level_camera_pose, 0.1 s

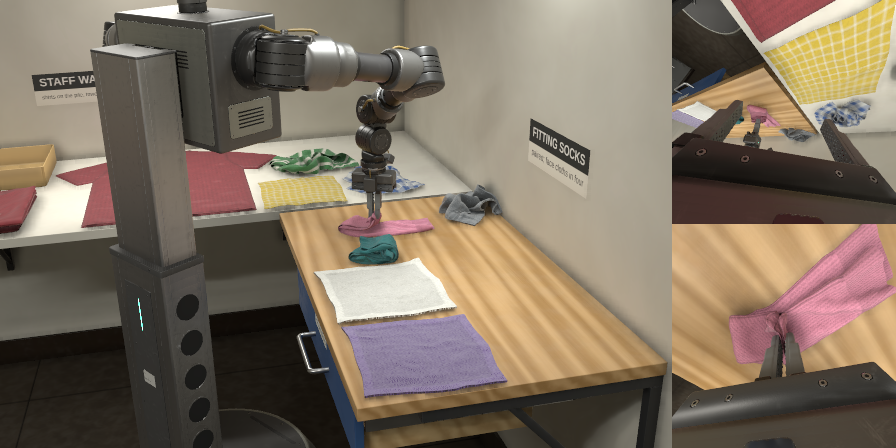R 78 761 1986, 0 100 0, 95 0 -31, 6. L -258 603 2251, 50 82 -27, 47 0 88, 109. Base. Camera 1608, -1 37 93, 100 3 0
R519690746500600500595500469006 L436651813550582473547500588109 B500500500

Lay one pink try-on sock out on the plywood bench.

R520693746500600500596500471006
